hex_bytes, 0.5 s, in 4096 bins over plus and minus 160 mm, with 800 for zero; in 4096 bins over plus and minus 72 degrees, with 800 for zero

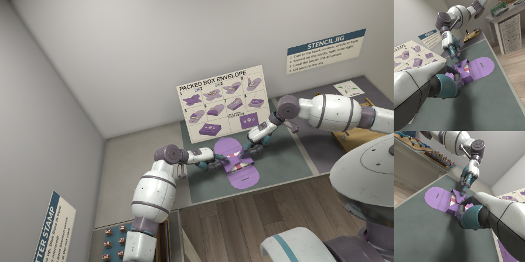R 91 966 757, -10 99 -4, -99 -10 -11, 0, tips 45 96 117, 40 135 150, 7 50 80. L -128 966 686, 17 98 5, -85 17 -50, 0, tips 44 -96 117, 41 -139 149, 8 -50 81. Base. Camera 991, -14 71 69, 98 20 0

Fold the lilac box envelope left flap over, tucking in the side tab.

8058167B8800800800FFF8008008008088277F5800800800800800800800800800FFF8008008007FA825804800800800800800800
